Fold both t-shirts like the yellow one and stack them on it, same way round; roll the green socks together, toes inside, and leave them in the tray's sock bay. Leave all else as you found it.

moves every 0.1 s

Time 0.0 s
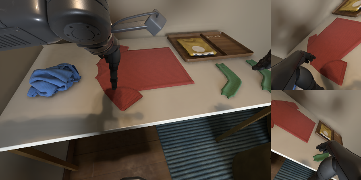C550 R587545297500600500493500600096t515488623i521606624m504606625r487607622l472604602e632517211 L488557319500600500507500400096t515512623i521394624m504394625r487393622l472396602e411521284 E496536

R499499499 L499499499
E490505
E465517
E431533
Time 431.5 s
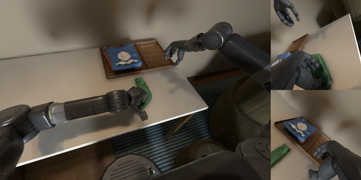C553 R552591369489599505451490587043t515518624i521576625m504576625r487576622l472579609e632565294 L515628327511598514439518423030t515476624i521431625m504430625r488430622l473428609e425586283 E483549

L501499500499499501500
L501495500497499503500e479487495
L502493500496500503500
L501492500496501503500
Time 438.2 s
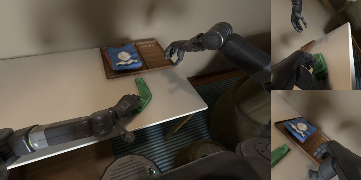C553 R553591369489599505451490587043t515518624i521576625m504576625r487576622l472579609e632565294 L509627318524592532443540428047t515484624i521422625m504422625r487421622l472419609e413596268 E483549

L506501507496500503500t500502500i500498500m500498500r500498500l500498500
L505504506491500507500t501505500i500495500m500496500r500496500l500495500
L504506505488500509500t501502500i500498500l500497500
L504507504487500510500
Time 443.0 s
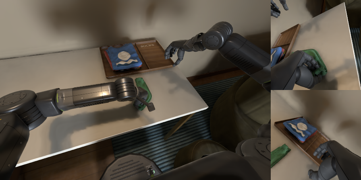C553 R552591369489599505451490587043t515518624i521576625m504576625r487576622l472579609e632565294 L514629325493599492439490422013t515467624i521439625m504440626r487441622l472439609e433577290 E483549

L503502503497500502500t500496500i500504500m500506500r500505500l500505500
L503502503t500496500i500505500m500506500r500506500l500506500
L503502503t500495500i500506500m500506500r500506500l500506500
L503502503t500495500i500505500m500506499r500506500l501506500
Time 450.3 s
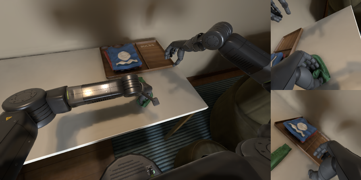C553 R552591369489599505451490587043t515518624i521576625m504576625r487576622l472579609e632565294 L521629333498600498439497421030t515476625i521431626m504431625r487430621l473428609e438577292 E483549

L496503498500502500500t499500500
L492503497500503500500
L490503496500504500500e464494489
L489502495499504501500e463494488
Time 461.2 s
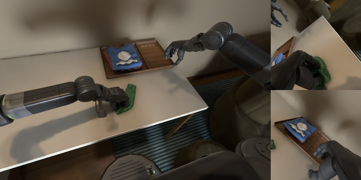C553 R553591369489599505451490587043t515518624i521576625m504576625r487576622l472579609e632565294 L490627321506600504412507453021t515471624i521435626m504435625r487434621l472432609e405570276 E483549

L499500498506500488500
L499500498507500488500t500501501
L500501497506500488500
L502501497506501487500r500501500l500501500
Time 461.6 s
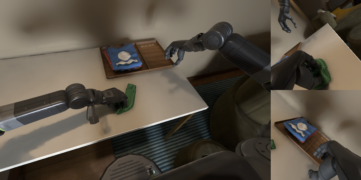C553 R553591369489599505451490587043t515518624i521576625m504576625r487576622l472579609e632565294 L490627321523597513415526455022t515472625i521435626m504435625r487434621l472432609e399575268 E483549

L502501496506501487500
L502500495506501488500t500497499i500502499r500505500l500505500
L502500495505501489500t500492498i500505499m500502500r500506500l500506500
L503500495505500490500t501488497i500507498m500503499
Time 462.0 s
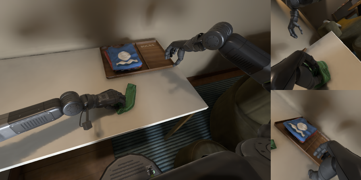C553 R553591369489599505451490587043t515518624i521576625m504576625r487576622l472579609e633565294 L490626321539590520420544459015t515467623i521438625m504436625r487439622l472437609e396579261 E483549

L502500497505500490500t501487496i500507498m500504498
Lm500503499r500502500l500502500
L506500497498499502500
L508500497495500508500i500502500
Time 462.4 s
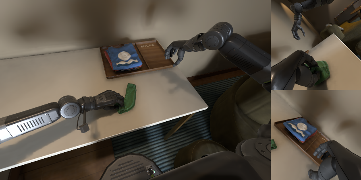C553 R553591369489599505451490587043t515518624i521576625m504576625r487576622l472579609e633565294 L489627321542588522422548460001t516458621i521443623m504439624r487442622l472440609e394579259 E483549

L509501497494500511500t500497500m500501500
L508502496494499511500r500501500e492485496
L506502498494499511500t500496499i500503499m500502500l500501500e492483497
L505502498494500511500i500504499m500502500r500502500l500502500
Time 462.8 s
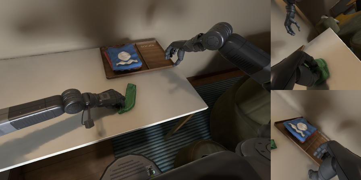C553 R553591369489599505451490587043t515518624i521576625m504576625r487576622l472579609e632565294 L489628321529595515417532455000t516457621i521443624m504441624r487443622l472440609e396574265 E483549

L504502499494500512500t500496499
L504501500494500513500r500502500
L504502501493500514500m500501500l501501500
L504502501493500514500t500497499l501502500
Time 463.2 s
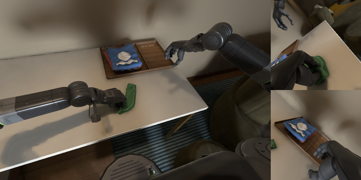C553 R553591369489599505451490587043t515518624i521576625m504576625r487576622l472579609e632565294 L489628321511599507413513453000t516457622i521443624m504442624r487445622l472442609e401570272 E483549

L504503501493500513500t500499499i499504499r500501500
L504503500493500513500t500500501i499503500l500501500
L504503501493500513500t500501501i500502500e499483504
L503502501495500511500t500501501i500501500m500500501
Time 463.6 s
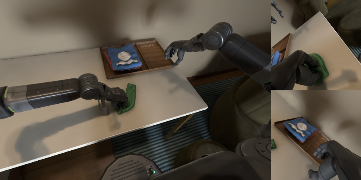C553 R553591369489599505451490587043t515518624i521576625m504576625r487576622l472579609e632565294 L489628321494600497412493453001t516458623i521444625m504442624r487445622l473444609e408564280 E483549

L502502501497500506500t500502501r500501500l500501500
Lr500502500
Lt500502501l500502500
hold
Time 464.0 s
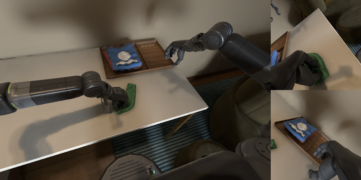C553 R553591369489599505451490587043t515518624i521576625m504576625r487576622l472579609e632565294 L489628321491599495412490453002t515461624i521444625m504442625r487447622l473445609e410562282 E483549

Lt500502500
hold
Lt500501500
L501501500500500501500i500500501
L502501500498500504500t500501501i500499501r500499500l500498500
L503501501496500508500t500503501i500497501m500499500r500495500l500494500
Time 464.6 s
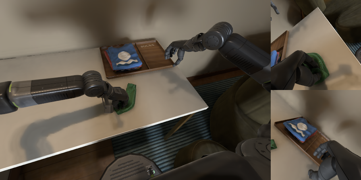C553 R553591369489599505451490587043t515518624i521576625m504576625r487576622l472579609e632565294 L489628321488599494413486453004t515462624i521444625m504442625r487447622l473445609e411561283 E483549

L504501501495500510500t500504500i500496500m500498500r500492500l500494500
L503500501494500510500t500503500l500494500
L502500501494500510500t500503500i500497500l500496500
L502500501495500510500t500503500i500496500m500498500r500497500l500496500
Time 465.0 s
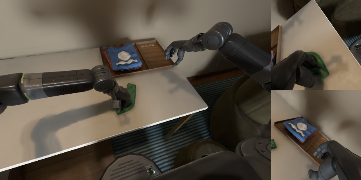C553 R553591369489599505451490587043t515518624i521576625m504576625r487576622l472579609e632565294 L489628320474596486416471455011t515466624i521440625m504440625r487439622l473438609e418558288 E483549

L501500501497500507500t500503500i500497500m500498500
L500500501498500504500t500503500m500497500r500498500l500497500
L499501500t500503500i500498500m500497500r500497500
Ll500498500
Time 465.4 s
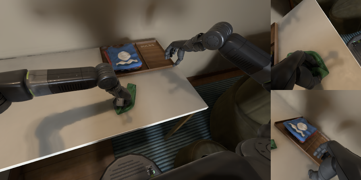C553 R552591369489599505451490587043t515518624i521576625m504576625r487576622l472579609e632565294 L489627320469594484418465455018t515470624i521437625m504436625r487436622l473434609e421557290 E483549

L500501499502500496500
L499502499504500492500l500499500
L497502499506500489500
L497503499507500488500
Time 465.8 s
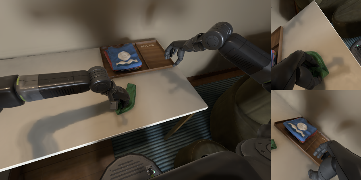C553 R552591369489599505451490587043t515518624i521576625m504576625r487576622l472579609e632565294 L488627320480597490414478454019t515470624i521436625m504436625r487435622l473433609e415559286 E483549

L498503499507500488500
L499503499506500488500
L499503499506500488500
L499504499507500488500e462510463
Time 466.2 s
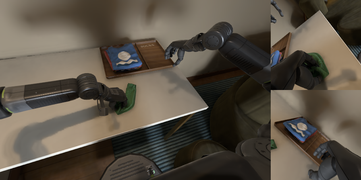C553 R553591369489599505451490587043t515518624i521576625m504576625r487576622l472579609e632565294 L488628320497600499412497452019t515471624i521436625m504436625r487435622l473433609e407564279 E483549

L499504498507500488500
L499504499506501489500
L500504499503501492500
hold
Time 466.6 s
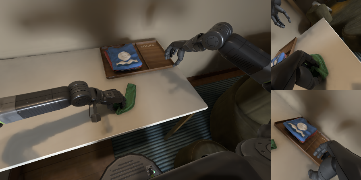C553 R553591369489599505451490587043t515518624i521576625m504576625r487576622l472579609e633565294 L488629320510599506412512453019t515470624i521436625m504436625r487435622l473433609e401568273 E483549

hold
L503501499500500501500
L503501499498500505500
L504500500495500509500t500501500i500499500m500499500
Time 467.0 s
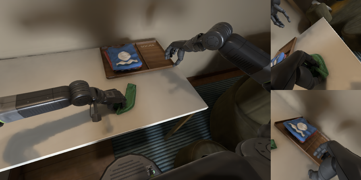C553 R553591369489599505451490587043t515518624i521576625m504576625r487576622l472579609e633565294 L488629320507600505412508453020t515471624i521436625m504436625r487435622l473433609e401568273 E483549

L504499501493500512500
L504499501493500512500r500499500l500499500
L504499501494500512500
L503500500494500512500
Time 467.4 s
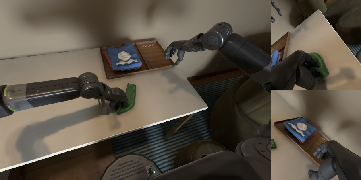C553 R553591369489599505451490587043t515518624i521576625m504576625r487576622l472579609e632565294 L488628320493600496412492453021t515471624i521435625m504435625r487434622l473432609e408563280 E483549

L503500500494500512500
L503500501494500512500t500503500i500497500m500497500r500497500l500497500
L503499501494500511500
L502499501495500509500t500503500i500497500
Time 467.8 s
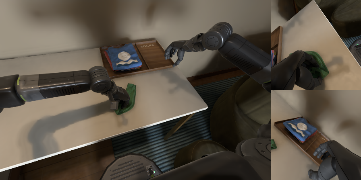C553 R553591369489599505451490587043t515518624i521576625m504576625r487576622l472579609e632565294 L488627320475596487415472455026t515474624i521433625m504432625r487432622l473430609e416559287 E483549

L501499501495500509500t500503500i500497500m500497500r500497500l500497500
L500500500496500508500t500503500i500497500m500497500l500497500
L499500499499500502500t500504500i500496500m500496500r500496500l500496500e479493488
L498501499502500497500
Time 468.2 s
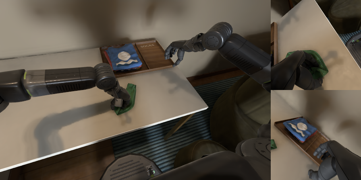C553 R552591369489599505451490587043t515518624i521576625m504576625r487576622l472579609e632565294 L487627319468593483418464456033t515477624i521429625m504429625r487429622l473427609e420556289 E483549

L496501499504500494500t500505500i500495500m500495500r500495500l500495500
L496502498504500492500t500503500i500498500m500498500r500498500l500498500
L497502498505500490500t500503500i500497500m500497500r500497500l500497500
L497503498506500488500t501502500m500498500l500498500
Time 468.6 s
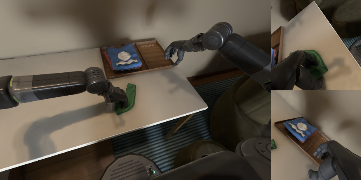C553 R552591369489599505451490587043t515518624i521576625m504576625r487576622l472579609e632565294 L486627319481598490414478454041t514481624i521425625m504425625r487424622l473422609e413558285 E483549

L498504498507500487500
L497505498507500487500
L499505499506500488500t500501500
L499505499505500490500
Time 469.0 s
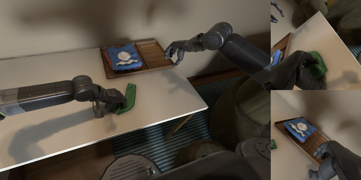C553 R553591369489599505451490587043t515518624i521576625m504576625r487576622l472579609e632565294 L485628319498600499412498453044t515482624i521424625m504424625r487423622l473421609e404564277 E483549

L500505499505500491500
L500504499505500492500
hold
L502502499501501498500
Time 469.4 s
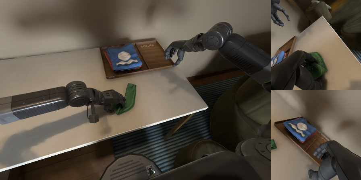C553 R553591369489599505451490587043t515518624i521576625m504576625r487576622l472579609e633565294 L485629319507600505412508453044t515483624i521424625m504424625r487423622l473421609e400568272 E483549

hold
hold
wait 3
L502501498
hold
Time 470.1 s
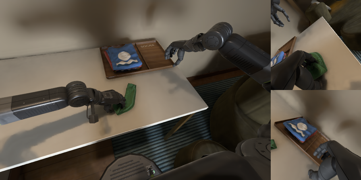C553 R553591369489599505451490587043t515518624i521576625m504576625r487576622l472579609e632565294 L485629319507600505412509453044t515483624i521424625m504424625r487423622l473421609e400568272 E483549

hold
hold
L504499500
L506497501
L506495502
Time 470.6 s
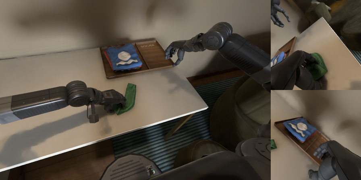C553 R553591369489599505451490587043t515518624i521576625m504576625r487576622l472579609e632565294 L486628319507600505412509453044t515483624i521424625m504424625r487423622l473421609e400567272 E483549

L505495501
L504494500
L503492499
L502491499
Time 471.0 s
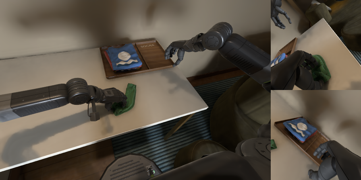C553 R553591369489599505451490587043t515518624i521576625m504576625r487576622l472579609e632565294 L487625319507600505412509453044t515483624i521424625m504424625r487423622l473421609e400566273 E483549

L502491499
L501492498
L500492497
L497494494
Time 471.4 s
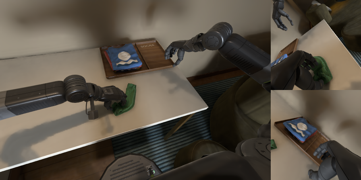C553 R553591369489599505451490587043t515518624i521576625m504576625r487576622l472579609e632565294 L486621319507600505412509453044t515483624i521424625m504424625r487423622l473421609e400564273 E483549

L494495492
L491499492e474493470
L491501493
L492504494
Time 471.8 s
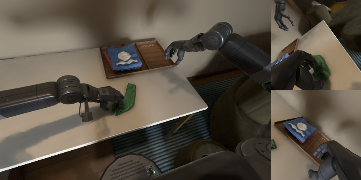C553 R553591369489599505451490587043t515518624i521576625m504576625r487576622l472579609e632565294 L483620316507600505412509453044t515483624i521424625m504424625r487423622l473421609e396562270 E483549

L493506494
L497509496499500500500
L499510498
L501512499
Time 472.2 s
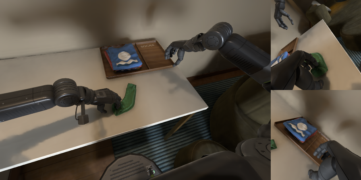C553 R553591369489599505451490587043t515518624i521576625m504576625r487576622l472579609e633565294 L480622315508600504412509453044t515483624i521424625m504424625r487423622l473421609e395563267 E483549

L502512499
L503511499
L503510500
L503509500
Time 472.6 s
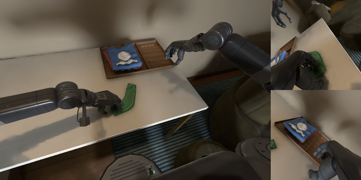C553 R553591369489599505451490587043t515518624i521576625m504576625r487576622l472579609e632565294 L480626315508600504412509453044t515483624i521424625m504424625r487423622l473421609e395565267 E483549

L503508500
hold
L503504499
hold
